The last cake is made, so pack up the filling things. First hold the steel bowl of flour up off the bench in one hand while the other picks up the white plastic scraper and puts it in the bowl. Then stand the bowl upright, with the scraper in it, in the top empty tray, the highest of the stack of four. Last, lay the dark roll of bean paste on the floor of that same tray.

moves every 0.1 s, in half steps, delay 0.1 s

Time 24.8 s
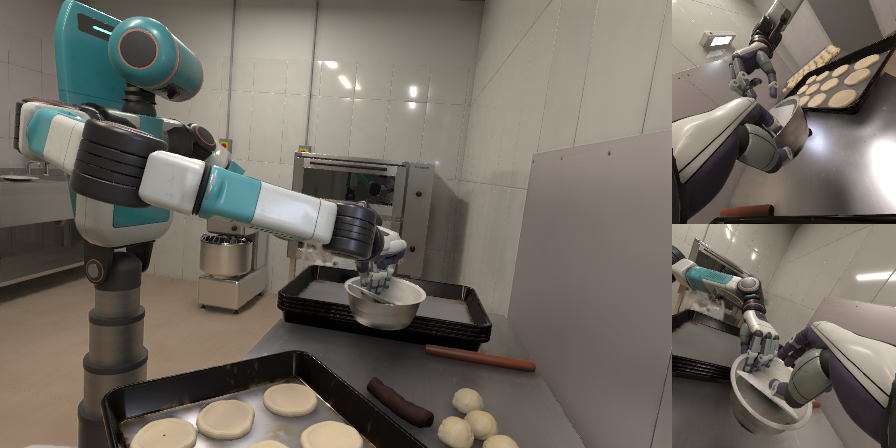C508 R522548441513584553552448568040t515522622i524580623m506574623r492530574l483531565e428503379 L522565467504592461490539592000t514458621i521443621m502449622r487449619l473435607e465545564

R517508449475516511500i500505500r500501503 L510498535498492499500m502509495
R525514448471518512500i500501500 L513498558498488499500i499513496m500506497
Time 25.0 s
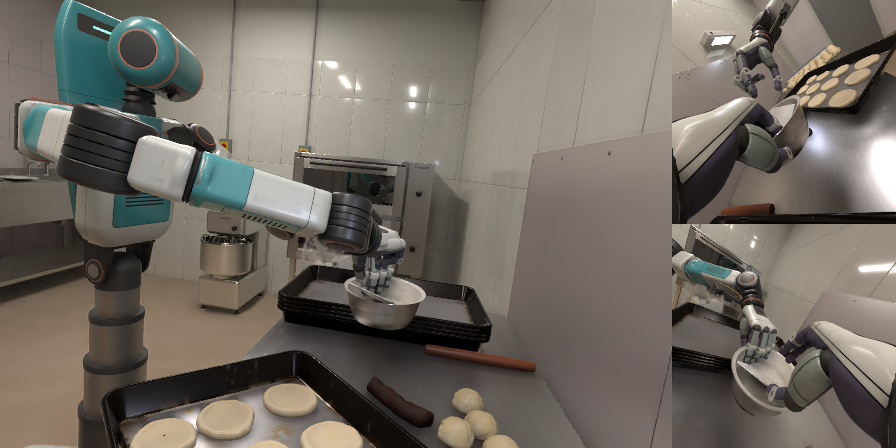C508 R522548435512588546557456569053t515516622i524587623m506580623r492530575l482532567e428499379 L523565469505592461489539591000t514458621i521443621m506449622r488448619l473435607e464545567

R528514448470520514500t500499500i500498500r499501502l500501502 L519496576497482500500
R528514445468520513500l500501502 L521496586497480500500m500508496
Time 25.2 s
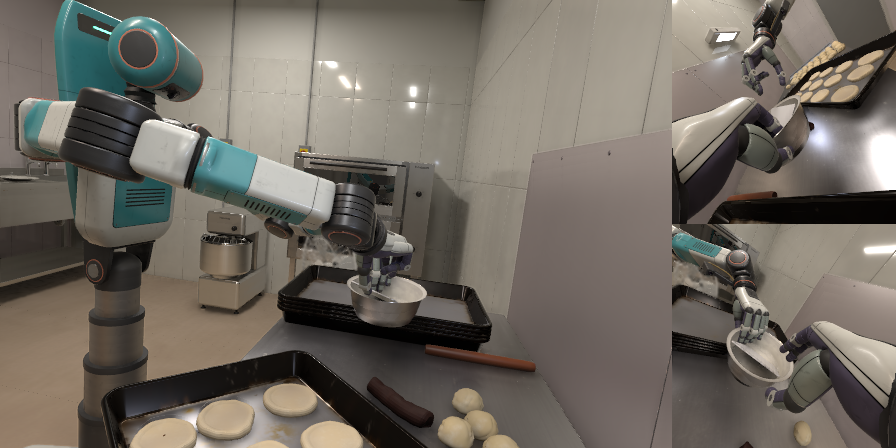C508 R526550429510593535564467569056t515514622i524587623m506581623r492531577l482532568e430494381 L525566476507592462484539591000t514458621i520442622m505448622r488448619l473435607e461544572

R527514447468520513500i500498500l500501502 L520496588498480499500
R530520446468520513500i500498500 L523496587498480499500
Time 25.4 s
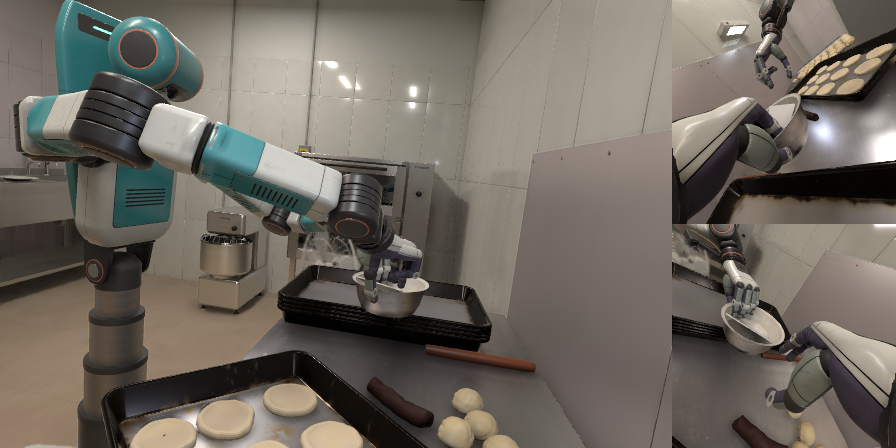C508 R528552422508597524571478567055t515514622i524585623m506581623r491531578l482532569e433490384 L527565485510592462477540589000t513459622i520444621m504448622r488448619l473435607e458542578

R530526452471520512500i500497500 L524498589498480499500t499476487i500511496m501508495
R524542460475516511500i500497500l500500501 L524498589498480499500
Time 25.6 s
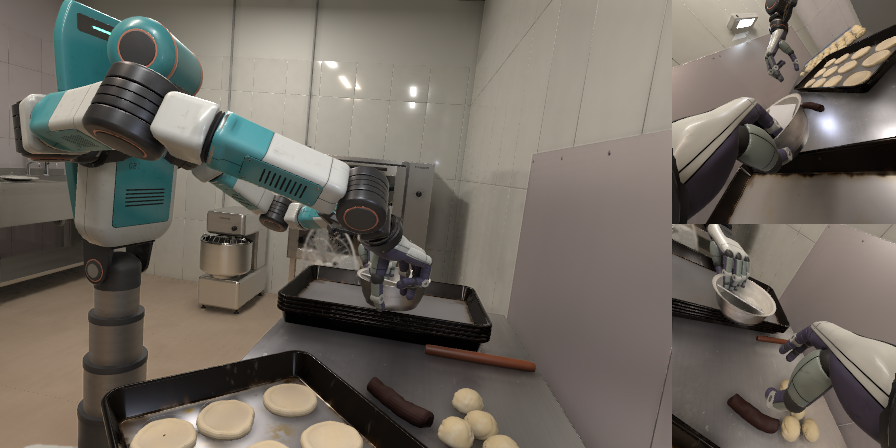C508 R531555416504599512576489563054t515514622i524584623m506581623r491532578l482533570e436488388 L530565495513592462470540587000t513459622i520444621m504448622r488448619l473435607e454540584

R516562469481510507500 L524498589498478499500
R508578481489506504500 L523496587498478499500
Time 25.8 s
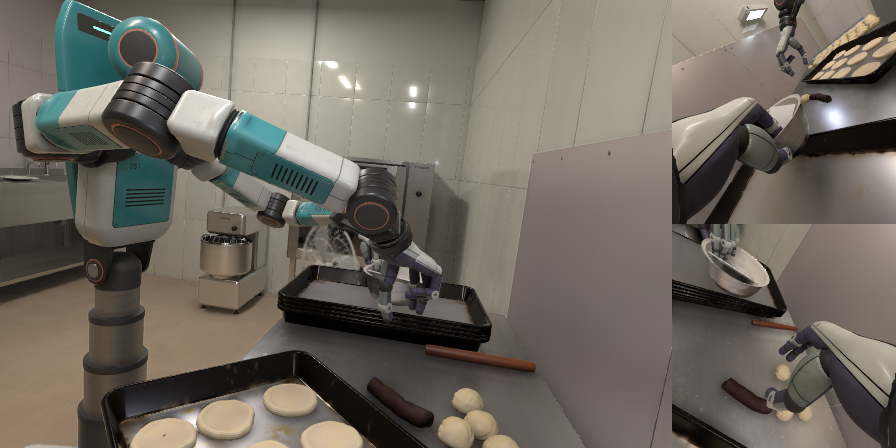C508 R534560412501600504580497560053t515514622i524582623m506581623r491532578l482532570e439490392 L533565505516592463463540584000t513459621i519443621m504448622r488448619l473435607e451538589

R504580493 L521496586498480499500
R498580499 L519500579498482499500
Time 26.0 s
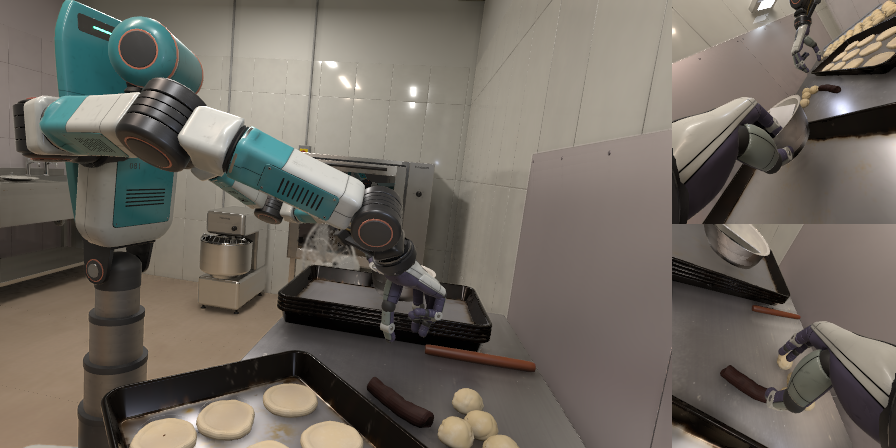C508 R535569410500600501581500559053t515514622i524582623m506581623r491532579l482532570e441496394 L536565514519592464457540581000t514458621i519443621m505448622r488448619l473435607e448536593

R497578500 L519506571498484499500e481482526
R497568500 L514518551498488499500
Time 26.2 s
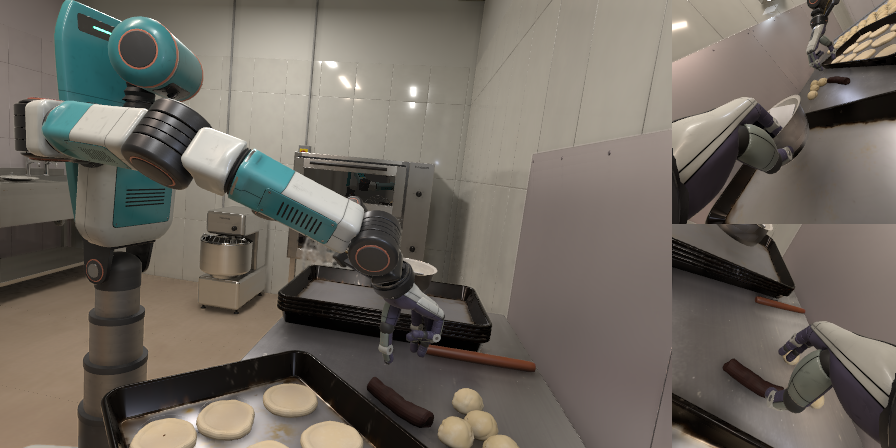C508 R535578410500600501581500558053t515514622i524582623m506581623r491532579l482532570e441503396 L538566523521591465451541577000t514458621i519443621m505448622r488448619l473435607e446534596

R498554499 L508528531
R500530500 L501534511500496500500
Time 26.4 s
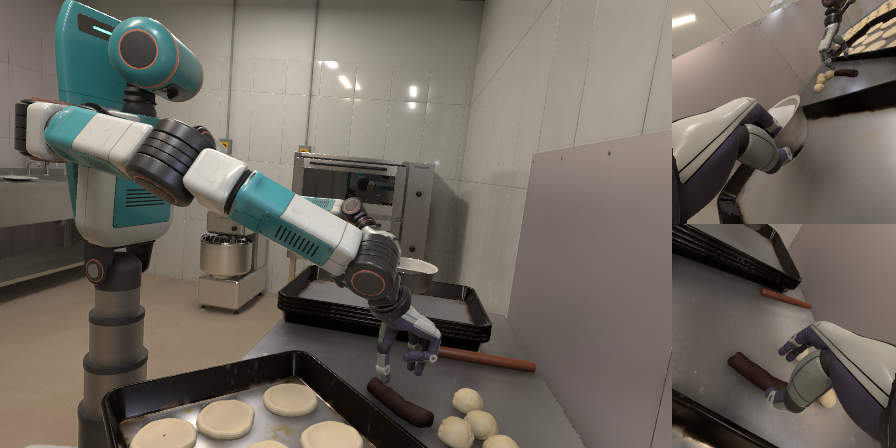C508 R535585410500600501581500559053t515514622i524582623m506581623r491532579l482532570e442508398 L540569528522591466449541575000t514458621i519443621m505448622r488448619l473435607e445535596

R499512502 L500536503
L498536499500500497500
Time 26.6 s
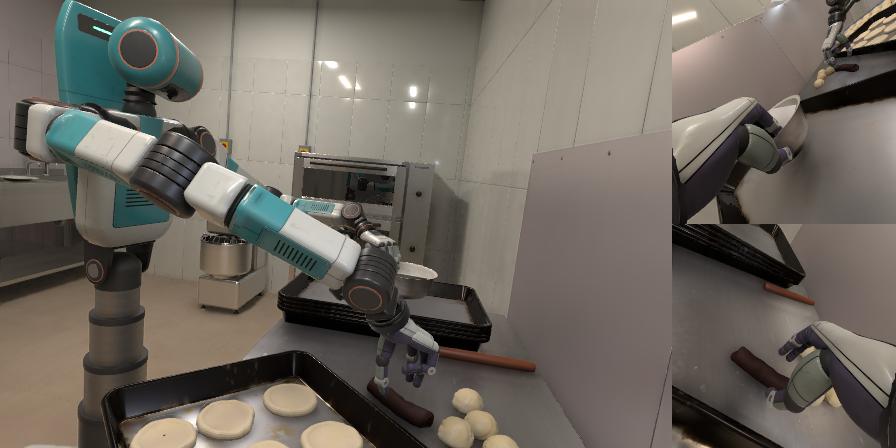C508 R535588410500600501581500559053t515514622i524582623m506581623r491532579l482532570e442509398 L540573529522592467447540575000t514458621i519443621m505448622r488448619l473435607e444537595

L498536499t500476488i501512496m500508496
L500528500
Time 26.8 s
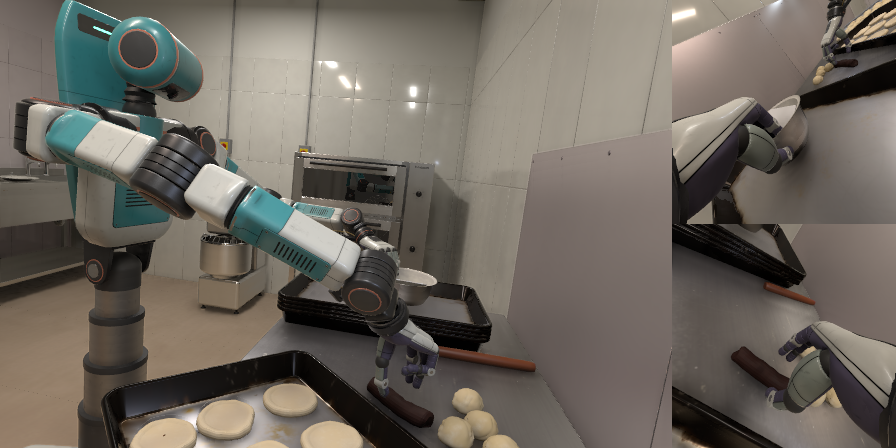C508 R535588410500600501581500559053t515514622i524582623m506581623r491532579l482532570e442509398 L540577528523591466448541575000t514458621i519443621m504448622r488448619l473435607e444539594

L497518500
L497508500
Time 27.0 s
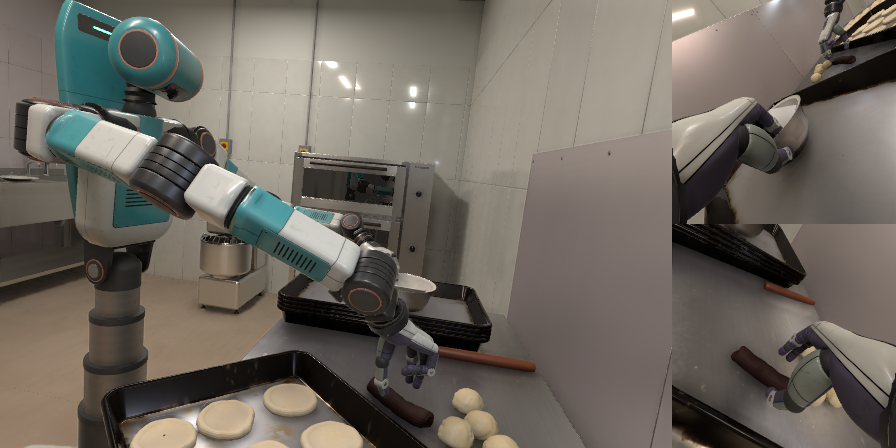C508 R535588410500600501581500558053t515514622i524582623m506581623r491532579l482532570e442509398 L540580529523591466448541575000t514458621i520443622m504448622r488448619l473435607e443541593

Lm501509495
hold
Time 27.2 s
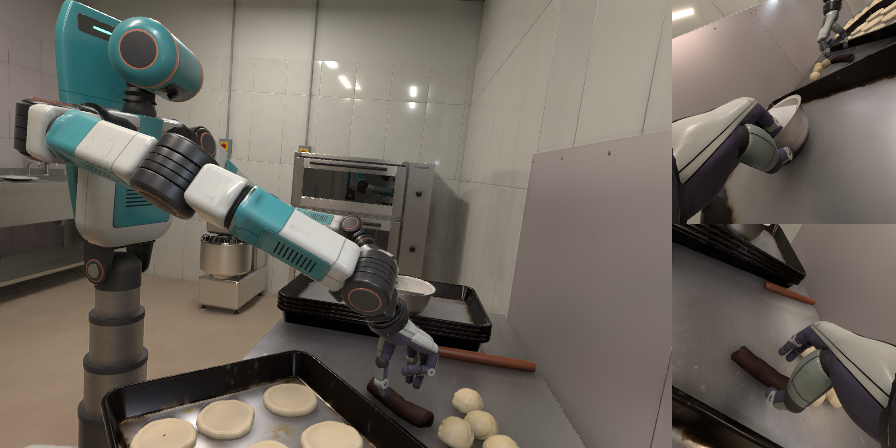C508 R535588410500600501581500558053t515514622i524582623m506581623r491532579l482532570e442509398 L540581529523591466448541575000t514458621i520443622m503448622r488448619l473435607e443541593

L500496500
hold
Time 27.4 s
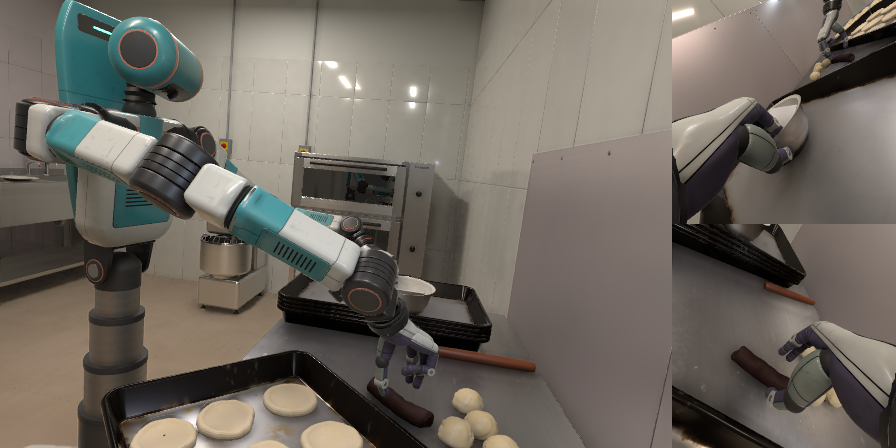C508 R535588410500600501581500558053t515514622i524582623m506581623r491532579l482532570e442509398 L540581529523591466448541575000t514458621i520443622m503448622r488448619l473435607e443541593

hold
Lt500476488m502510495
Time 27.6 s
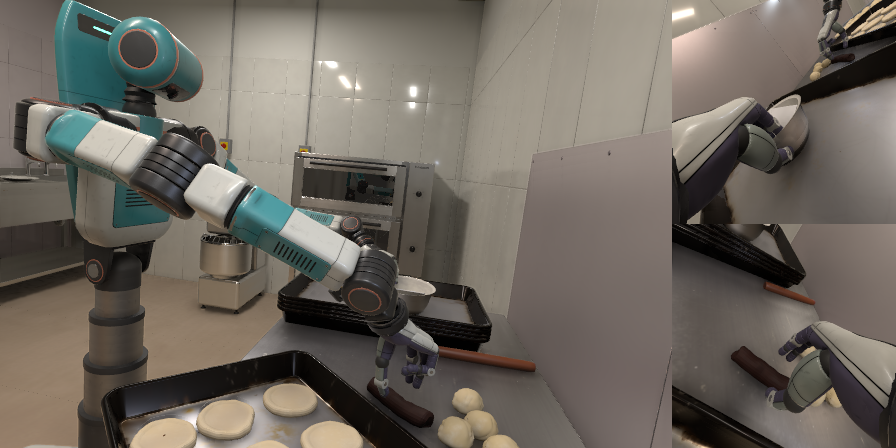C508 R535588410500600501581500558053t515514622i524582623m506581623r491532579l482532570e442509398 L540581529523591466448541575000t514458621i520443622m503449622r488448619l473435607e443541593

hold
hold
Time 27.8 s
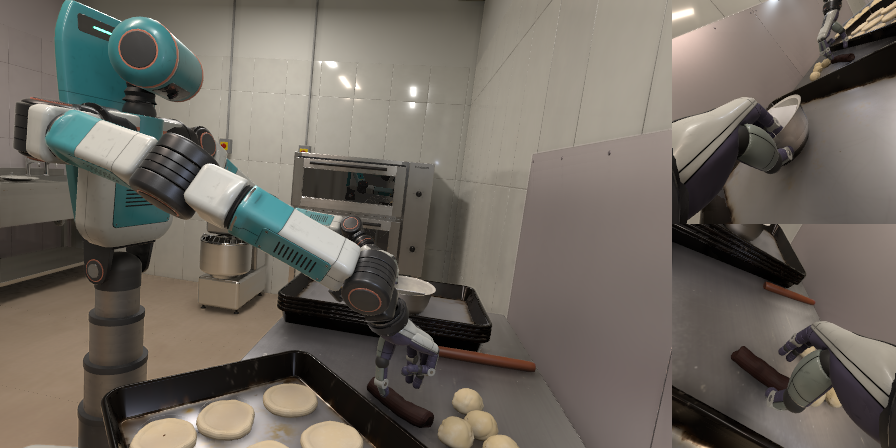C508 R535588410500600501581500558053t515514622i524582623m506581623r491532579l482532570e442509398 L540581529523591466448541575000t514459621i520443622m502449622r488448619l473435607e443541593

hold
Lt501476488m503510494r500504498
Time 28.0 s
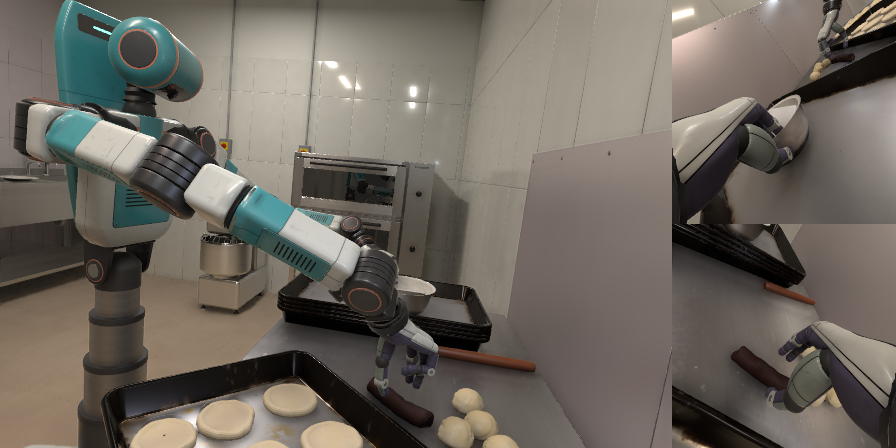C508 R535588410500600501581500558053t515514622i524582623m506581623r491532579l482532570e442509398 L540581529523591466448541575000t514459621i520443622m502449622r488448619l473435607e443541593

hold
hold
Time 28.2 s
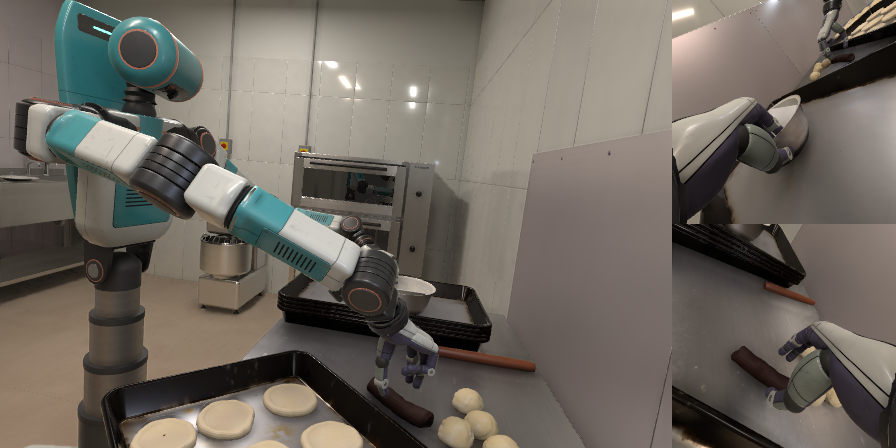C508 R535588410500600501581500558053t515514622i524582623m506581623r491532579l482532570e442509398 L540581529523591466448541575000t514459621i521443622m503449622r487448619l473435607e443541593

Lm501508496r501503499
R500500500m500498500 L500498500500500500500t500479490i500511497m501507497r501502499l500501500
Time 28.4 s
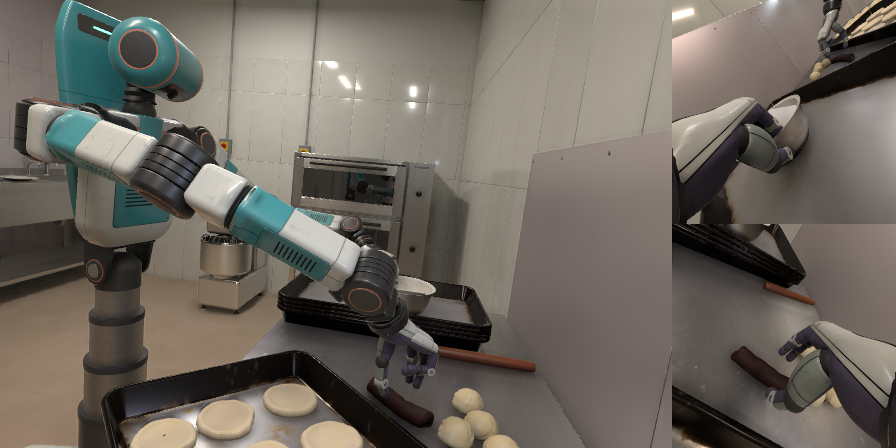C508 R535588410500600501581500558053t515514622i524582623m506581623r491532579l482532570e442509398 L540581529523591466448541575000t514459621i521443622m504449622r487449618l473435607e443541593

R500512500t500503500i500496500m500495500 Lt500491497i500504499m501503499r500501500l500500501
R498528499t500507500i500492500m500492500 Lt500501500i499500500m500500499r499500500l500499500
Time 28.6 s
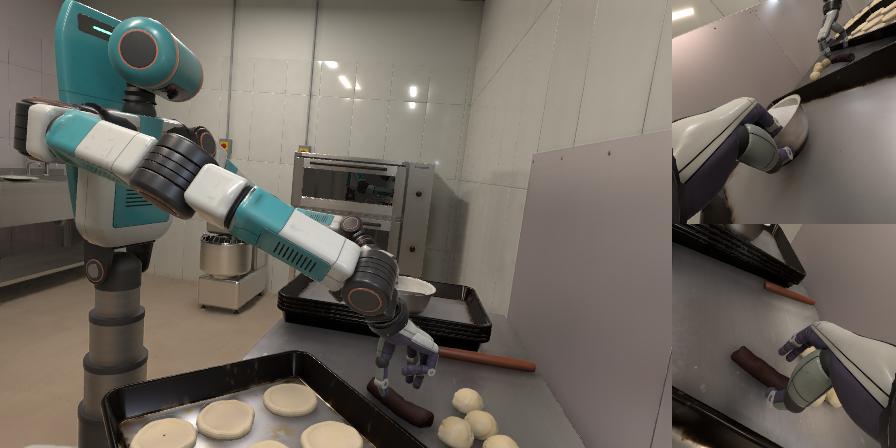C508 R535588410500600501581500558052t515514622i524582623m506580623r491532579l482532570e442510399 L540581528523592467448540575000t514459622i521443622m504449622r488448619l473435607e444541593

R497536500t500510500i500490500m500490500 Li500499500
R497536503t500509500i500489500m500489500 Lt500500499i500498500m500499499r500500499l501501499
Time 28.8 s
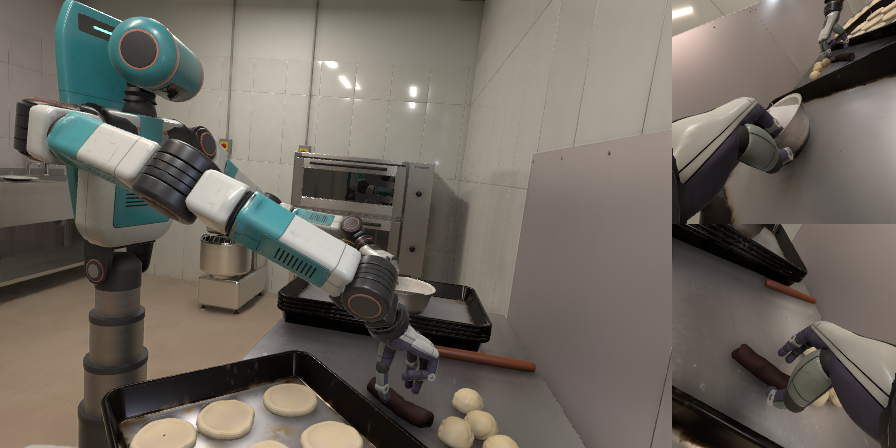C508 R535592410500600501581500559043t515518622i524576623m506575623r491532579l482532570e443514401 L540581529523592467448540575001t515461622i520442622m504448622r487447619l472434608e443541593

R500524500i500489500m500489500 L497498500t500499499i500497500m500499500r500499500l500498500
R500510497t500505500i500489499m500489500 L498500499t500501499i500496500m500497500r500497500l500496500
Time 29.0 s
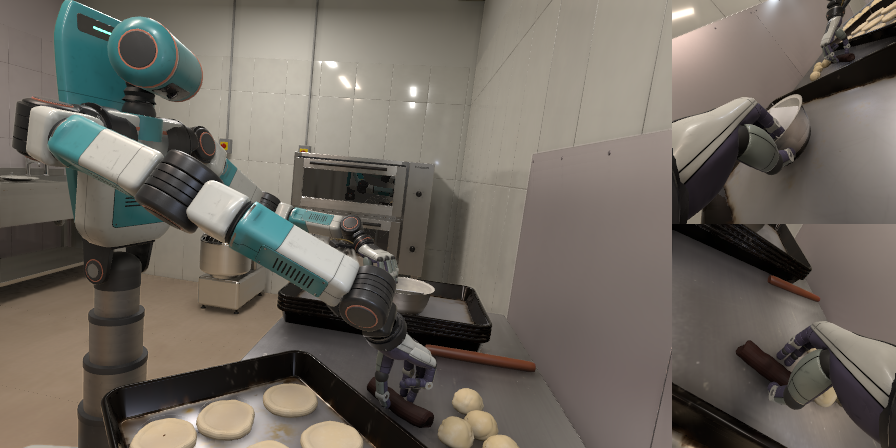C508 R534596411500600501581500559030t515524622i524569623m506568623r491532579l482532570e443517403 L540581529523591467448541575003t515462622i521441622m504447621r487447619l473435607e443541593

Rt500507500i500493499m500494499 L498498499t500506499i500493500m500493500r499492500l500494501
Rt500510500i500494499m500494499 L498496499t500512500i500488501m500487501r500490501l499491500
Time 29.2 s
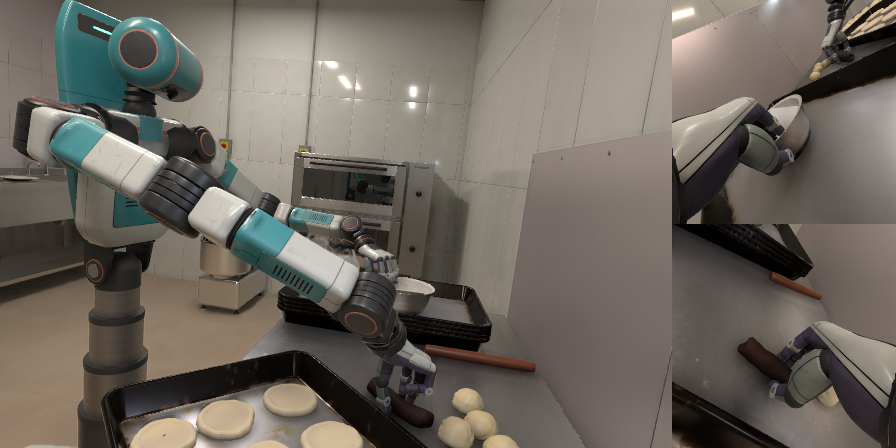C508 R535596410500600501581499558024t515524622i524564623m506562624r491532579l482532570e443517403 L540581529523591466448541575005t515462621i520439622m504446622r487445619l472432607e443541593

Rt500512499 L497478503t500513500i500486501m500486501r500490500l500492499
Rt500502499 L495458509t500512501i500486501m500487501r500486500l501493499
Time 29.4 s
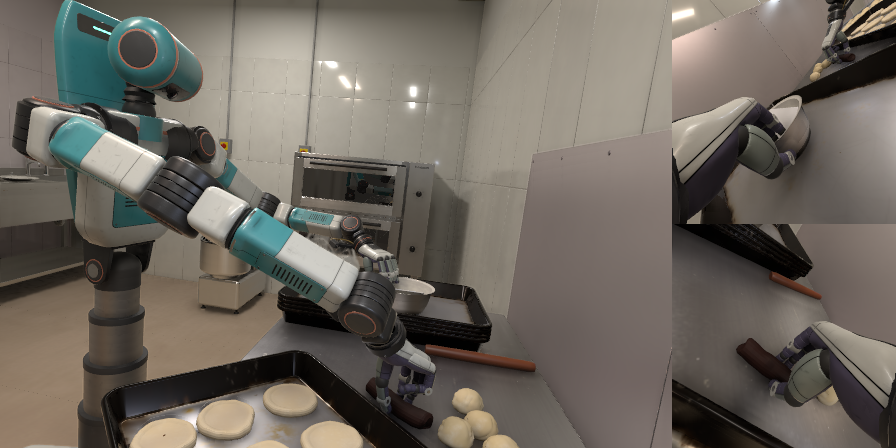C508 R535596410500600501581500558021t515526623i524562623m506561623r491532579l482532570e443517403 L540580528523591466448541575021t515470621i521431623m504437622r486438619l472426608e443540594

L491442514m500491500r501489500l501492498
Rt500506498i499500500m500497499 L489434517i500497500l500495499
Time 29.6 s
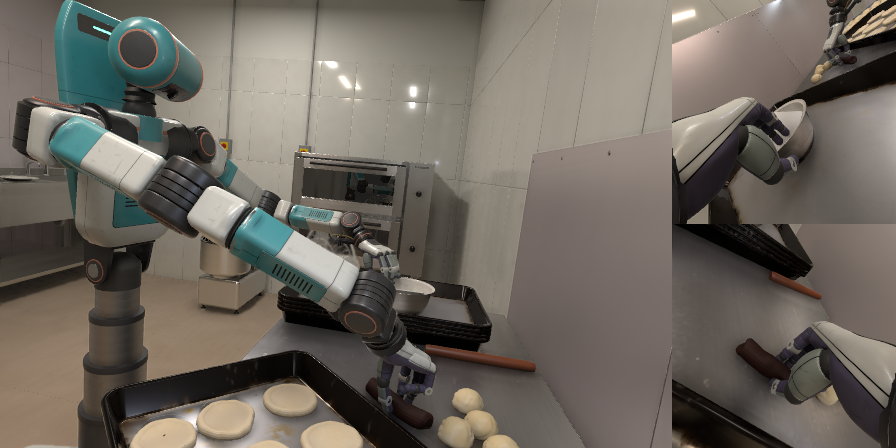C508 R535596410500600501581500558020t515527623i525562623m506561624r491532579l482532570e443517403 L539575530523591467448541575036t515477622i521422623m504429623r486430619l472422607e443536596

R500492500t501512497i499498499m500495498r500499497l501500499 L484426528r501497500e489444538
R500482500t501514497i499497499r501499496l501499496 L478422544i500502500l500501500
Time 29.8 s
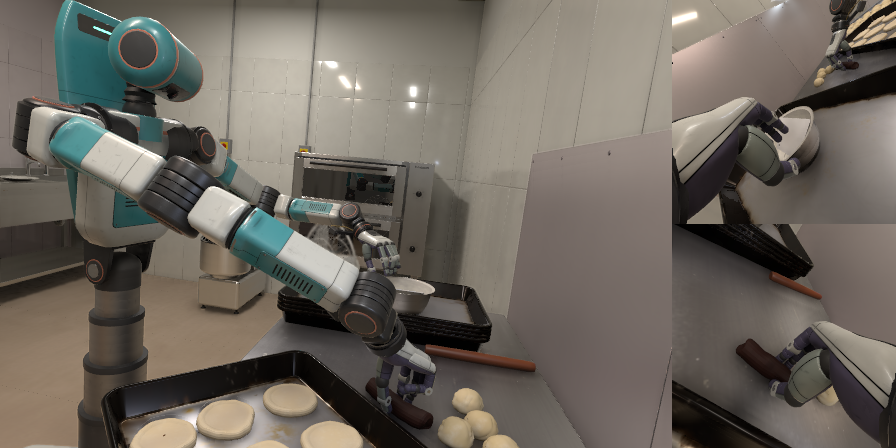C508 R534596410500600501581500558020t515526622i524563623m506561624r491532579l482532570e443516403 L538567532523591467448541575040t515479622i521421623m504426622r487426619l472418606e442531600

R500462500l502499496 L475424555i500502500l500502500
R500444500r500499496l502499496 L472430558i500503500l500503501
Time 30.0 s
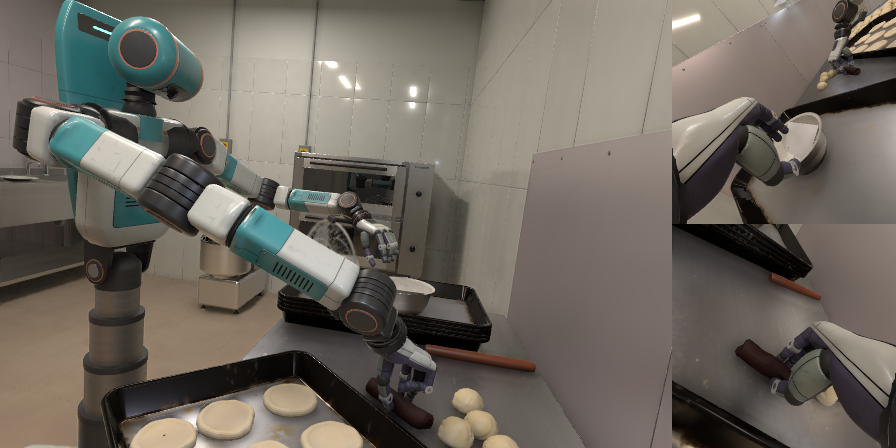C508 R535594410500600501581500559016t515530622i524563623m506560623r491531576l482532567e443513401 L535559537523591467448541575040t515479622i521422623m504426622r487426619l472419606e439523605

R500432497r500499496l501499496 L473434556l500503501
R500432500r500499496l501499496 L475438552i500503500l501503501
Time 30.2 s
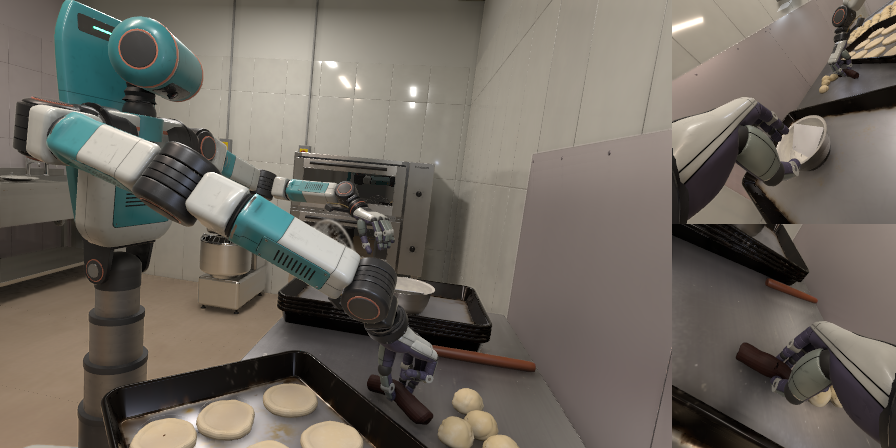C508 R535587410500600500581500559016t515531622i524563623m506560623r492530574l483531565e442507398 L533551543523591467448541575040t515479622i521424623m504426622r488425619l472420607e435517609

R498448499r500499496l501500497 L482454540
R499466502r500499496l501500497 L488472527l500502500
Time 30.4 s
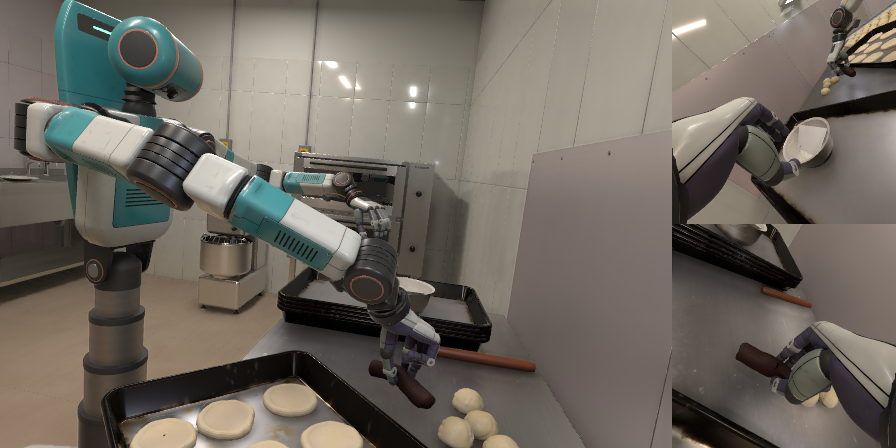C508 R535580410500600500581500559015t515531622i524563623m506560623r492530572l484530562e441502395 L530545548523591467448541575039t515479622i521425623m504426622r488425619l473422607e432516610

R500484500r500499496l500500498 L494488513
Rr500499496l500500498
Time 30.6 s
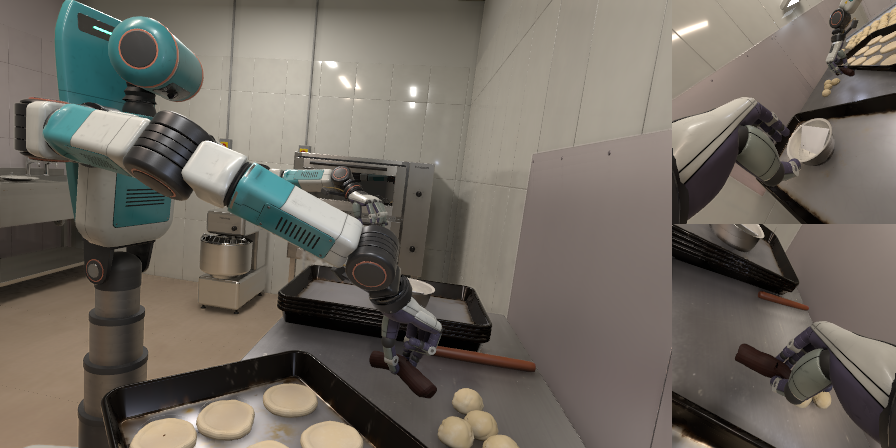C508 R535578410500600500581500558015t515531622i524563623m506560623r492529570l484531560e441501395 L529543550523591466448541575038t515479622i521426623m504426622r488425619l473424607e431517610

R500498500r500500496
R500500503
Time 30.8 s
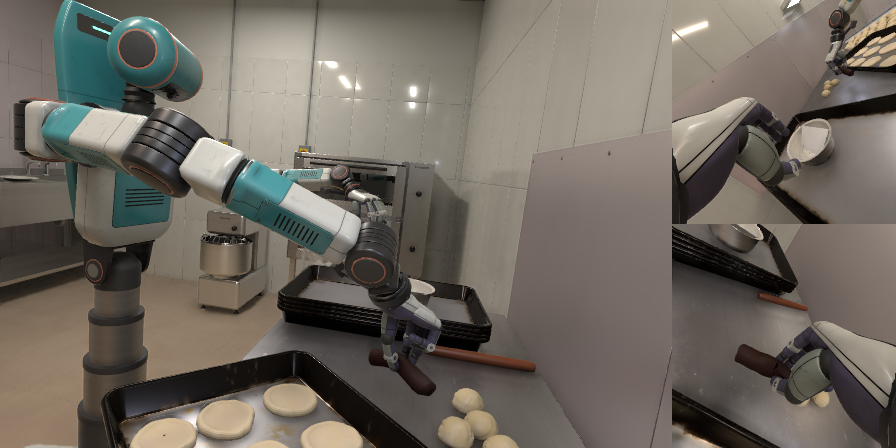C508 R534577410500600500581500558015t515532622i524563623m506560623r492529568l483531559e441501395 L529543550523591466448541575038t515479622i521426623m504426622r488425619l472424607e431517610

R500498503
Rr500500497
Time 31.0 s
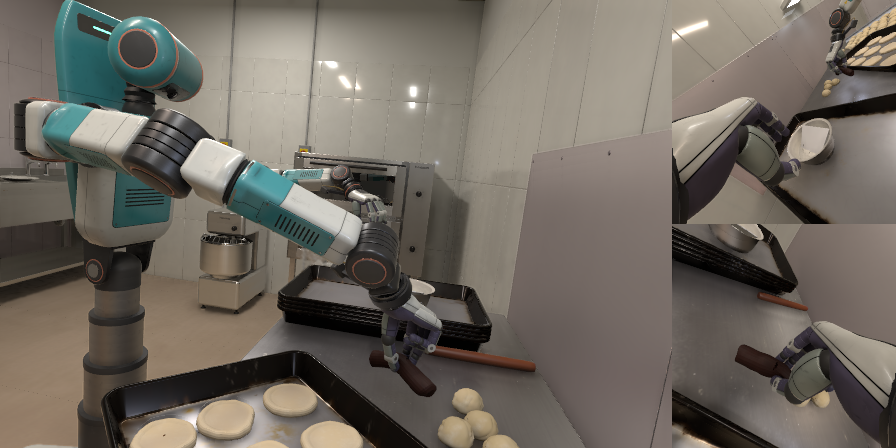C508 R534578410500600501581500559015t515532622i524563623m506560623r492529567l483531558e441501395 L529543551523591466448541575038t515479622i521426623m504426622r488425619l472424607e431517610

hold
hold
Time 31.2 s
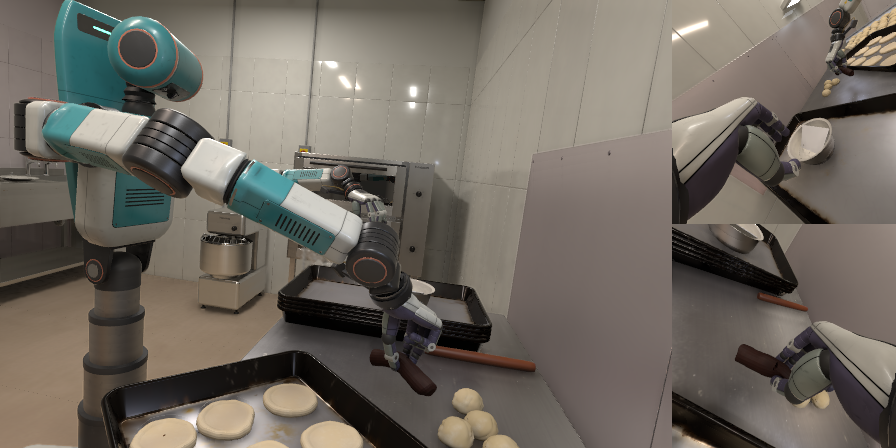C508 R535578410500600501581500559015t515532622i524563623m506560623r492529566l483531558e441501395 L529543551523591466448541575038t515479622i521426623m504426622r488425619l472424607e431517610

R496492505
R493484515 L498498499
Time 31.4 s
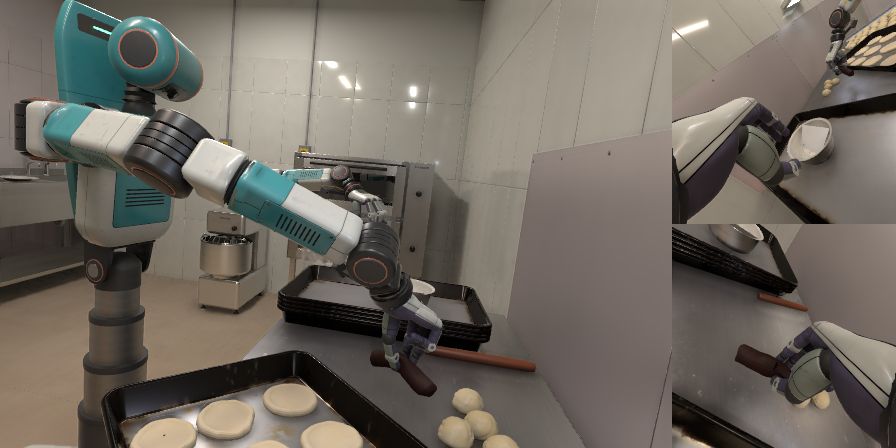C508 R535578411500600501581500559015t515532622i524562623m506560623r492529566l483531558e441500395 L529543551523591467448541575038t515479622i521426623m504426622r488425619l472424607e431517610

R487470537500496500500
R481458563499492502500
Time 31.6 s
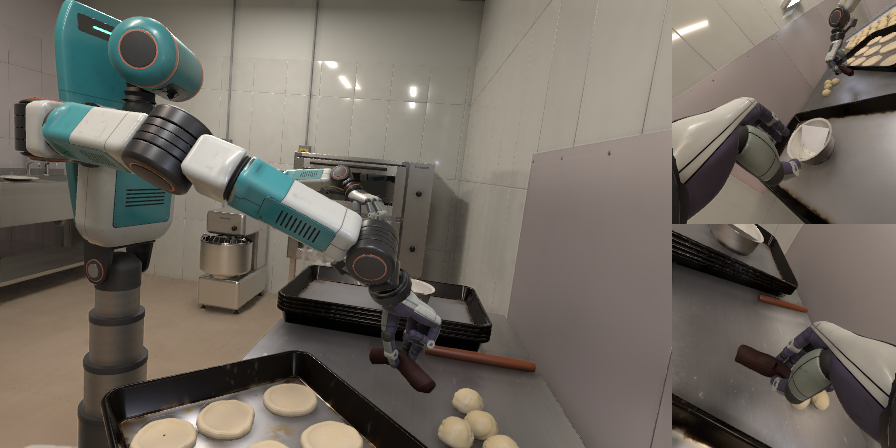C508 R534576413500600501581500559015t515532622i524562623m506560623r492529566l483531558e441497394 L529543551523591466448541575038t515479622i521426623m504426622r488425619l472424607e431517610

R477450583500488500500
R472452595500488500500
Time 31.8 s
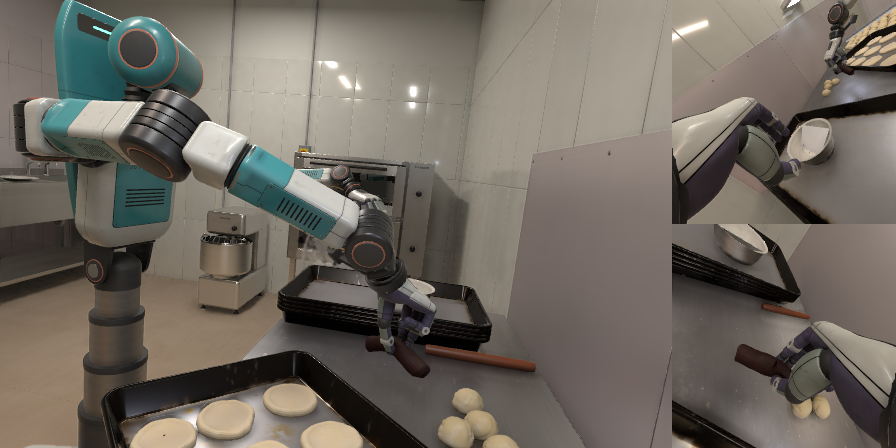C508 R532571421500600500579500562014t515532622i524562623m506560623r492529566l483531558e440490394 L529543551523591466448541575038t515479622i521426623m504426622r488425619l472424607e431517610

R470462598500488500500
R471472599500488500500
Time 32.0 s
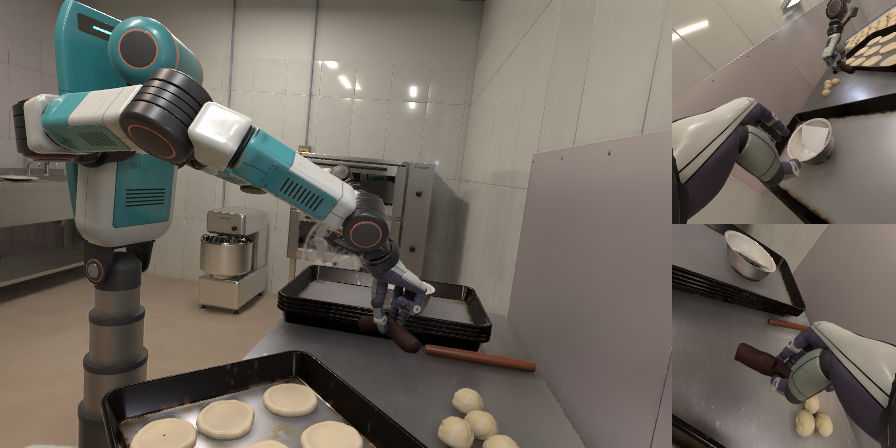C508 R529566431500600500576500565014t515532622i524562623m506560623r492529566l483531558e441483396 L529543551523591466448541575038t515479622i521426623m504426622r488425619l472424607e431517610

R473484597500486500500
R471492599500486500500
